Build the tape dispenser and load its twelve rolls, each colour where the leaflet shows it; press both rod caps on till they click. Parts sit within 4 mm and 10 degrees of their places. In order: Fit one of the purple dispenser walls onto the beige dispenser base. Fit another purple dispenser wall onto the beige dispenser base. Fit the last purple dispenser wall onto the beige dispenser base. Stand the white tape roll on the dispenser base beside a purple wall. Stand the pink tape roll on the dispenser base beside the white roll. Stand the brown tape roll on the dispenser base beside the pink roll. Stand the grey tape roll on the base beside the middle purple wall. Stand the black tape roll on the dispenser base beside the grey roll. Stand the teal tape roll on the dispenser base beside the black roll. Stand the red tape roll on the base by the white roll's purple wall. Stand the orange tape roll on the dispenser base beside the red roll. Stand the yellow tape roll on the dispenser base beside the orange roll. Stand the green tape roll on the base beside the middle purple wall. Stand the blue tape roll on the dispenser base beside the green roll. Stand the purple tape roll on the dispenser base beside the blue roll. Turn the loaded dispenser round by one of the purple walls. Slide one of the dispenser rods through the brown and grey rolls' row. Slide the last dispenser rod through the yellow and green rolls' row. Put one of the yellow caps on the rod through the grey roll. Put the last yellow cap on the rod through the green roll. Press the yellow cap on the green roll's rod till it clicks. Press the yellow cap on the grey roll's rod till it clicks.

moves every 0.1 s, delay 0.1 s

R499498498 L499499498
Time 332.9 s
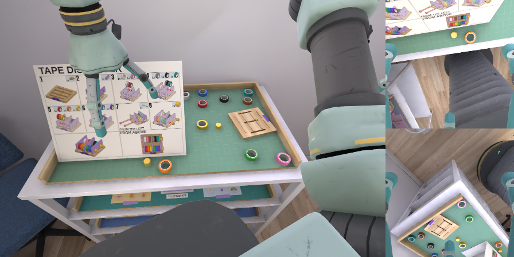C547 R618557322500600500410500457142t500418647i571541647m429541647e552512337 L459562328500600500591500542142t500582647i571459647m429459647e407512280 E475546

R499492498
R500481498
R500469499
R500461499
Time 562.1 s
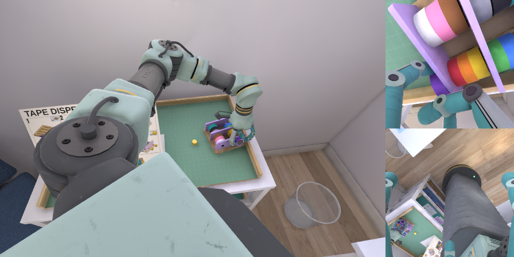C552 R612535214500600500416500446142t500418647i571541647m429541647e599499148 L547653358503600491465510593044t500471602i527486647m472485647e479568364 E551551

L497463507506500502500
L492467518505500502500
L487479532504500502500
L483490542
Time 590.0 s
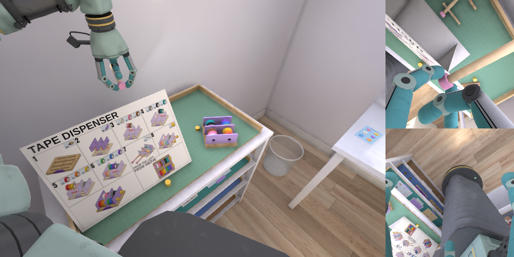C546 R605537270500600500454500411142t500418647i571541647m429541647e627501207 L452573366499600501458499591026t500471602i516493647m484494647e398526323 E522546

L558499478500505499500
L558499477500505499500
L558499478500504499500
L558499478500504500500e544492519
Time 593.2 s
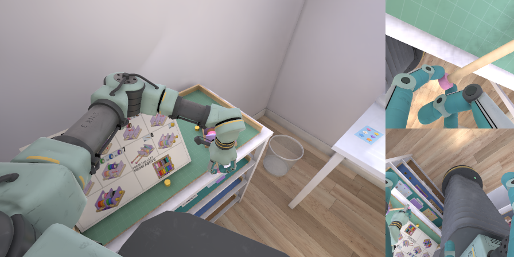C546 R605537270500600500454500411142t500418647i571541647m429541647e627501207 L524645340500600502493498600026t500471602i516493647m484494647e456566343 E522546

L498499497496507500500
hold
hold
hold
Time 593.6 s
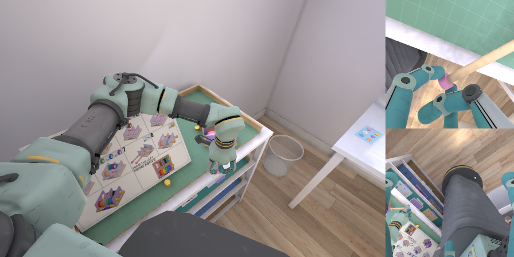C546 R605537270500600500454500411142t500418647i571541647m429541647e627501207 L524645339500600498499502600026t500471602i516493647m484494647e456566343 E522546

hold
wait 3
L498499499
hold
hold
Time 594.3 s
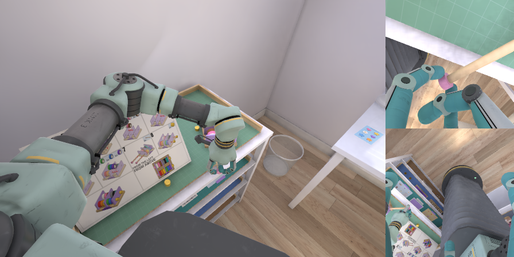C546 R605537270500600500454500411142t500418647i571541647m429541647e627501207 L523645339500600498499502600026t500471602i516493647m484494647e456566343 E522546

hold
hold
L499498502
L500498504499501500500
L499498506
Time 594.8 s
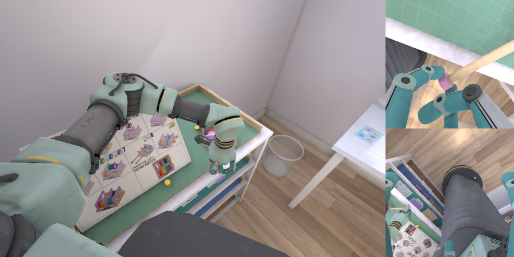C546 R605537270500600500454500411142t500418647i571541647m429541647e627501207 L523645340500600498499502600026t500471602i516493647m484494647e456566343 E522546

L499498507
L498498509
L498499509
L498499510
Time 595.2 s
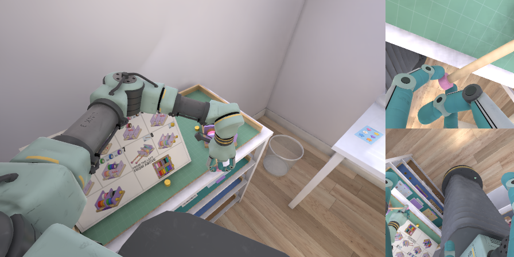C546 R605537270500600500454500411142t500418647i571541647m429541647e627501207 L523645343500600497500503600026t500471602i516493647m484494647e456566343 E522546

L498499512
L498498516
L497499518
L498499513
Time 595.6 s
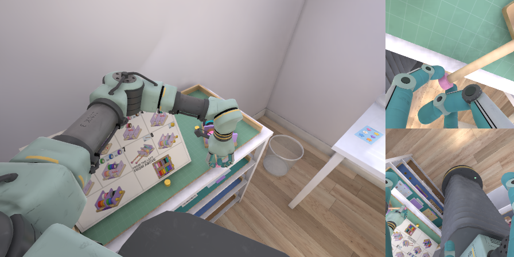C546 R605537270500600500454500411142t500418647i571541647m429541647e627501207 L523645348500600497500503600026t500471602i516493647m484494647e456565343 E522546

hold
hold
hold
hold
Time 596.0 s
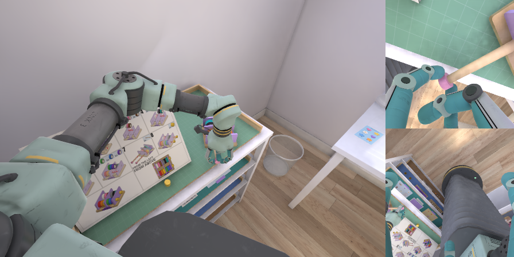C546 R605537270500600500454500411142t500418647i571541647m429541647e627501207 L523645351500600497500503600026t500471602i516493647m484494647e456565343 E522546

L498498505501500499500
L497499511
L497499515
L497499514
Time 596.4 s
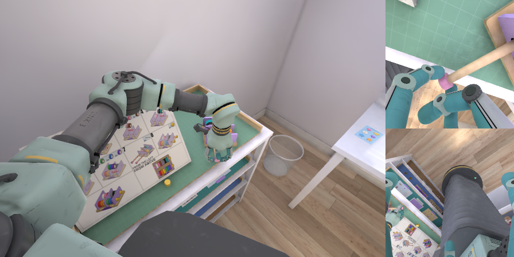C546 R605537270500600500454500411142t500418647i571541647m429541647e627501207 L523645354500600498500502600026t500471602i516493647m484494647e456565343 E522546

L498498512
L498498512501499500500
L498498514503499500500
L497499517504500500500
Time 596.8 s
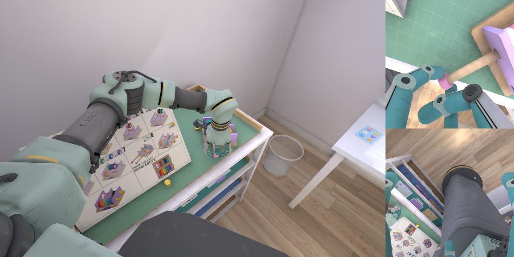C546 R605537270500600500454500411142t500418647i571541647m429541647e627501207 L522645359500600499499501600026t500471602i516493647m484494647e456565343 E522546

L497498520506500500500
L497498521508500500500
L498498519507500500500
L498498516505500500500
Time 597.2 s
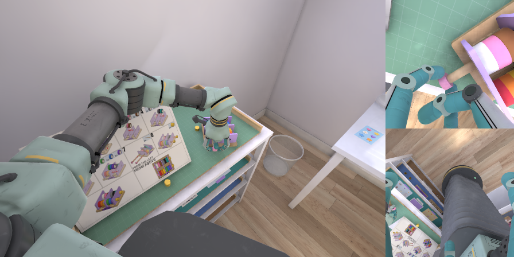C546 R605537270500600500454500411142t500418647i571541647m429541647e627501207 L522645367500600508499492600026t500471602i516492647m484494647e457564343 E522546

L498498513504500500500
L497499512
L498499511503500500500
L498499510
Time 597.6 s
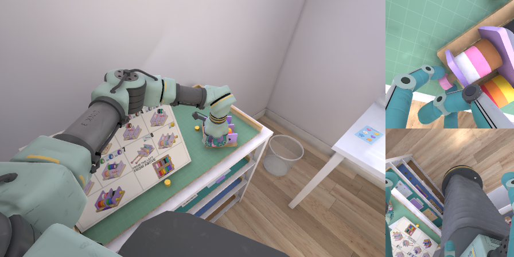C546 R605537270500600500454500411142t500418647i571541647m429541647e627501207 L521645372500599511499489599026t500471602i516492647m484494647e458564343 E522546

L498498507
hold
hold
L499499499
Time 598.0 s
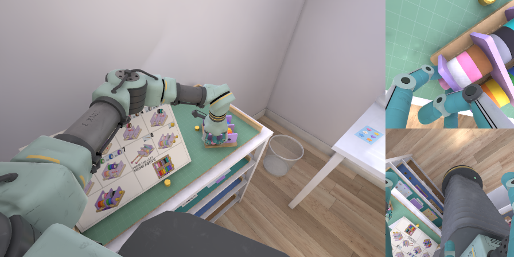C546 R605537270500600500454500411142t500418647i571541647m429541647e627501207 L521645374500599512499488599026t500471602i516492647m484494647e458564343 E522546

hold
hold
hold
Li512493500m488493500
Li513493499m487493499
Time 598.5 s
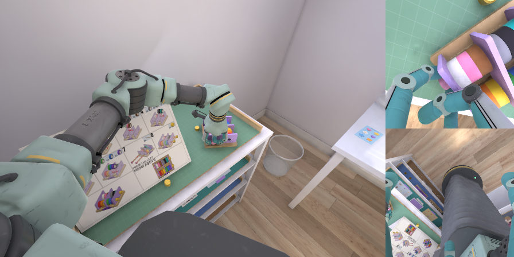C546 R605537270500600500454500411142t500418647i571541647m429541647e627501207 L521645374500599512499488599027t500471602i516492647m484493647e458564343 E522546

Li513494498m487493498
Li507496500m493496500
Li500499500m500498500
Li497500501m503500501
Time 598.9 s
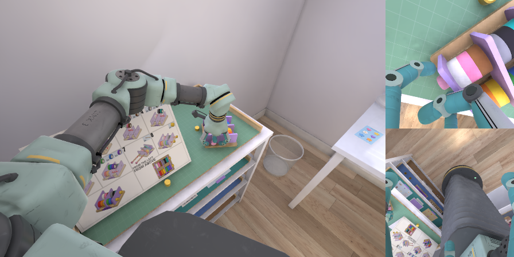C546 R605537270500600500454500411142t500418647i571541647m429541647e627501207 L521645374500599512499488599046t500471602i529485646m471486646e458564343 E522546

Li496501500m504500500
hold
hold
L499485497
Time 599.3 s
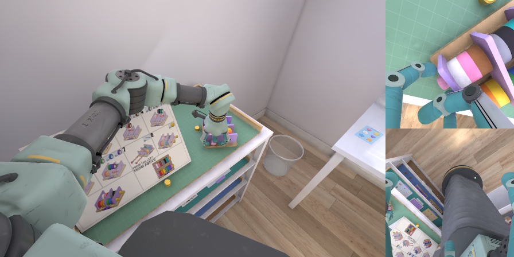C546 R605537270500600500454500411142t500418647i571541647m429541647e627501207 L521645374500599512499488599042t500471602i525486647m475486646e458564343 E522546

L499471495
L499457494
L498452494500499500500
L498445496499497500500
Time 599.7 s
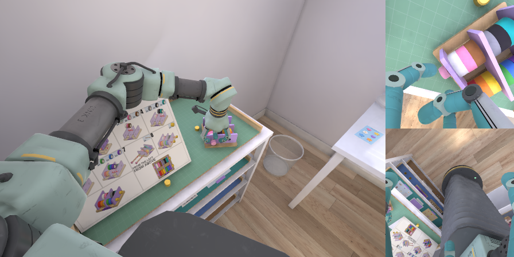C546 R605537270500600500454500411142t500418647i571541647m429541647e627501207 L521634373500599513499487599041t500471602i525486646m475485646e456556344 E522546

L499439498499495499500
L499436499499495499500
L499436499499495499500
L498436499498495500500
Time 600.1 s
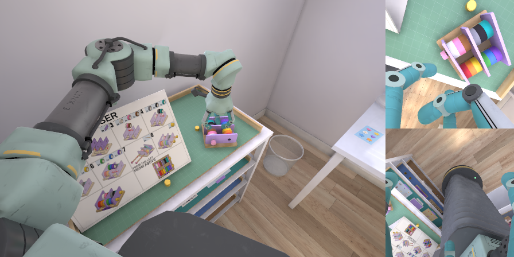C546 R605537270500600500454500411142t500418647i571541647m429541647e627501207 L521612372501599512494488599041t500471602i525486646m475485646e454542343 E522546

L499436499498494500500
L499435499499494500500
L497437499499495499500
L487442498499495499500
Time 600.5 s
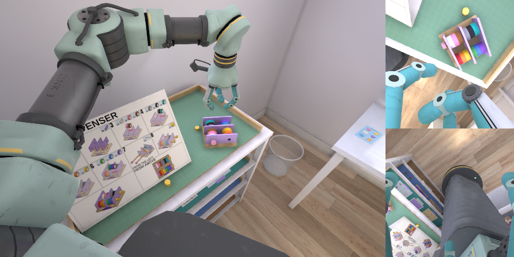C546 R605537270500600500454500411142t500418647i571541647m429541647e627501207 L521588372500599510486490599041t500471602i525486646m475485646e455527341 E522546

L473451498499494499500
L456469497499494500500
L443486496499494500500
L436497495498494500500
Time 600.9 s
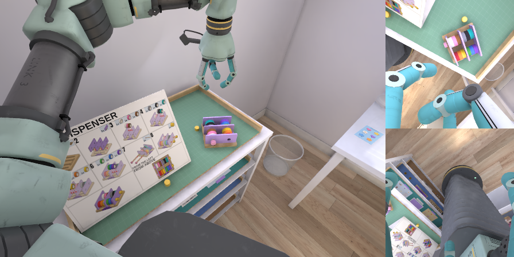C546 R605537270500600500454500411142t500418647i571541647m429541647e626501207 L510573371500600509479491597041t500471602i525486646m475485646e442520338 E522546

L435500495498494500500
L436500495499495500500
L437499495499495500500
L437498494499495500500
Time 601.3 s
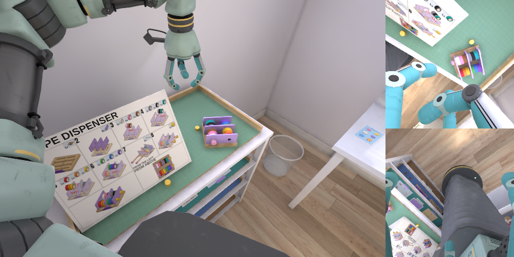C546 R605537270500600500454500411142t500418647i571541647m429541647e627501207 L487573370500600508472493596041t500471602i525486646m475485646e421521333 E522546

L436499494499494500500
L436499494499494500500
L436499495499495500500
L437499495498495500500
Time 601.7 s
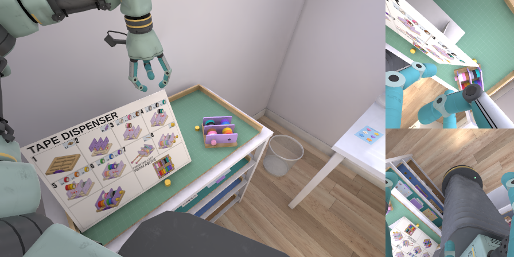C546 R605537270500600500454500411142t500418647i571541647m429541647e627502207 L463573368500600506465494593041t500471602i525486646m475485646e402524325 E522546

L437499494499495500500
L437499494499495500500
L437501494499494500500
L440507495499494500500
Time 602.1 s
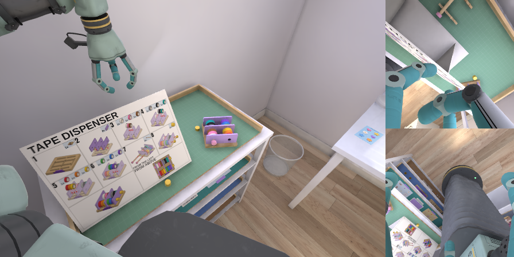C546 R605537270500600500454500411142t500418647i571541647m429541647e627501207 L440573366501600505459496591041t500471602i525486646m475486646e388529315 E522546

L447517495499494500500
L465534496499494501500
L483550498498494501500
L497560499499494501500
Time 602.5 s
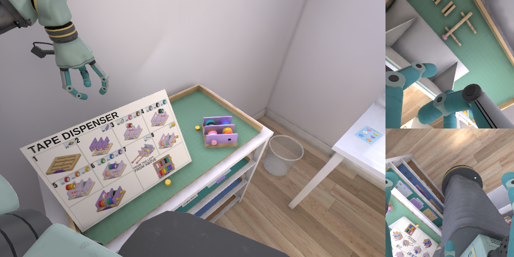C546 R605537270500600500454500411142t500418647i571541647m429541647e628501207 L423582365501600503452497588041t500471602i525486646m475486646e380538309 E522546

L501562499499495500500
L501561499500495500500e500516503
L500561499499495500500
L500561498499494500500
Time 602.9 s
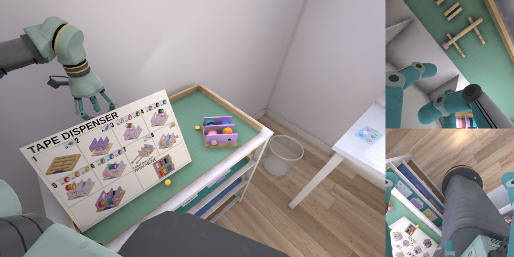C546 R605537270500600500454500411142t500418647i571541647m429541647e627501207 L422605365500600502446499584041t500471602i525486646m475486646e379544309 E522546

L501561498499494499500
L501560499500495499500
L500557499500495500500
L500547499
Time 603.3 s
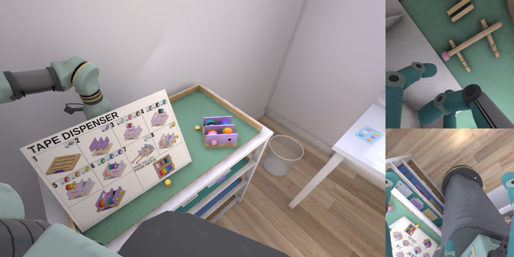C546 R605537270500600500454500411142t500418647i571541647m429541647e627501207 L422629365500600500440500580041t500471602i525486646m475486646e381551312 E522546

L500535499500498500500
L500519499
hold
hold
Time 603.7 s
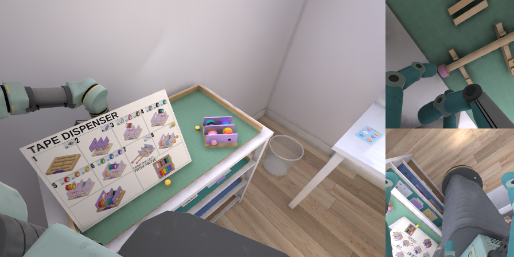C546 R605537270500600500454500411142t500418647i571541647m429541647e627501207 L422642365500600500438500578041t500471602i525486646m475486646e383554314 E522546

hold
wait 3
L501498499
L502498499
hold
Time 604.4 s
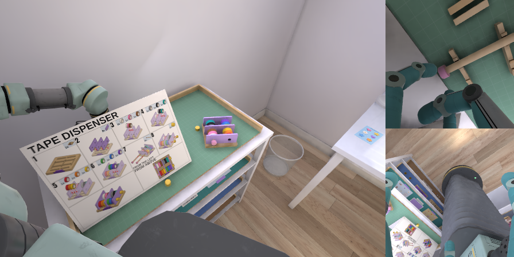C546 R605537270500600500454500411142t500418647i571541647m429541647e627501207 L422641365500600500438500578041t500471602i525486646m475486646e383554314 E522546

hold
hold
L500507498e503500504
L500515498501500500500e504502504
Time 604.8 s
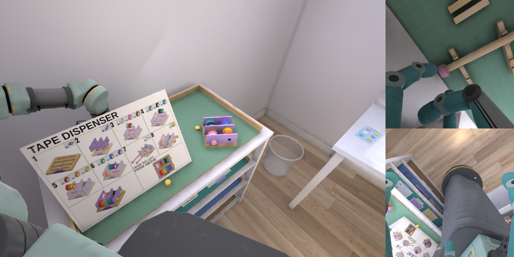C546 R605537270500600500454500411142t500418647i571541647m429541647e627501207 L423642365500600500438500579041t500471602i525486646m475486646e383554314 E522546

L499519498
L500517498
L500511498
hold
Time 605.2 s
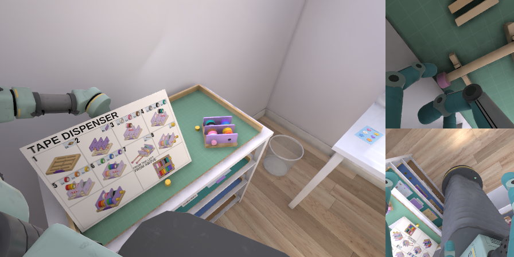C546 R605537270500600500454500411142t500418647i571541647m429541647e627501207 L423649365500600500438500578041t500471602i525486646m475486646e385555316 E522546

hold
hold
Li489507500m512507500
hold
hold
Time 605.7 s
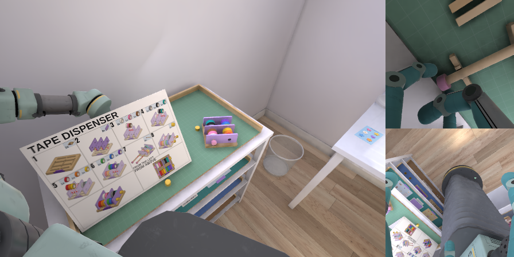C546 R605537270500600500454500411142t500418647i571541647m429541647e627501207 L423649365500600501438500578034t500471602i520489647m480489647e385556316 E522546

Li494503499m506503499
Li491503498m508503498
Li487503497m511504497
Li484504495m514504496
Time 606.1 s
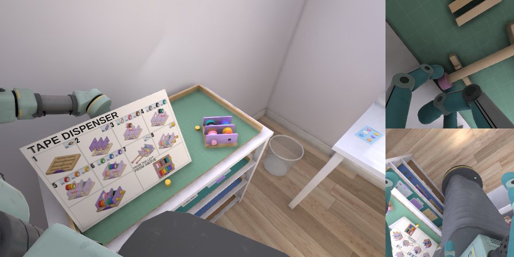C546 R605537270500600500454500411142t500418647i571541647m429541647e627501207 L423649365500600501438500578028t500471602i517492648m483492648e385556316 E522546

Li482503493m517504494
Li481503491m520503492
Li480502489m522502489
hold
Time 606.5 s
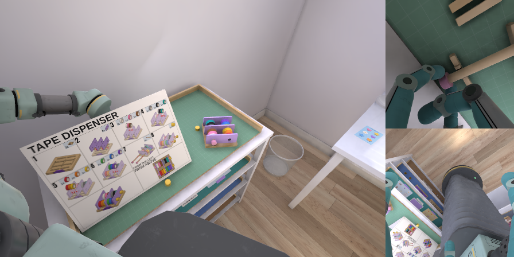C546 R605537270500600500454500411142t500418647i571541647m429541647e627501207 L423649365500600501438500578026t500471602i516493648m483493649e385556316 E522546

hold
L500485499
L500470499
L500454499500501500500
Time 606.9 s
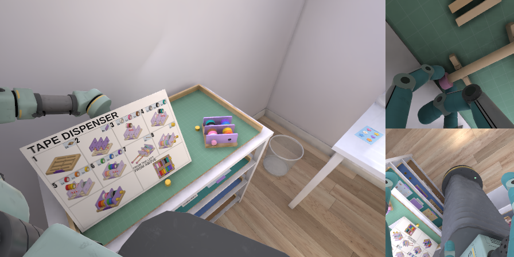C546 R605537270500600500454500411142t500418647i571541647m429541647e627501207 L423646365500600501438500578026t500471602i516492647m484493648e383554314 E522546

L500447498500502500500
L500441498500503500500
L500439498500504500500
L500437499500504500500
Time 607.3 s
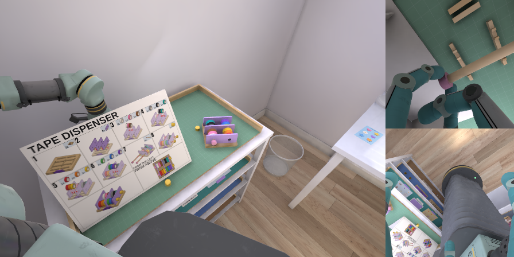C546 R605536270500600500454500411142t500418647i571541647m429541647e627501207 L422627365500600501440499580026t500471602i516492647m484493648e380549310 E522546

L500437499500504500500e500481498
L500437499500504500500
L500437499500505500500
L500437498499505501500
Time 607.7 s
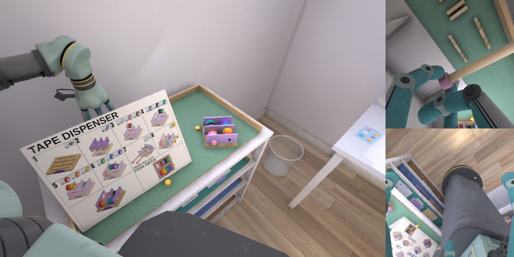C546 R605537270500600500454500411142t500418647i571541647m429541647e627502207 L422604365501600501445499583026t500471602i516492647m484493648e379543308 E522546

L502437498499504501500
L505438498500504501500
L512443497500504500500
L529459493500505500500e517473511
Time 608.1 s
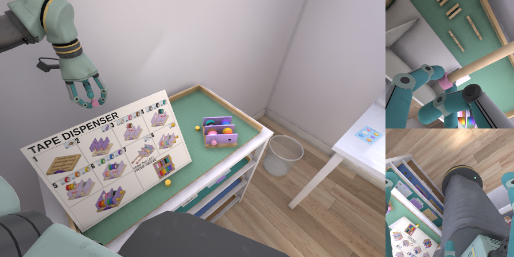C546 R605537270500600500454500411142t500418647i571541647m429541647e628502207 L423581365500600501450499586026t500471602i516492647m484493648e381535309 E522546

L546477489500505500500
L558491487500505501500
L561496487500504500500
L562499487500504500500
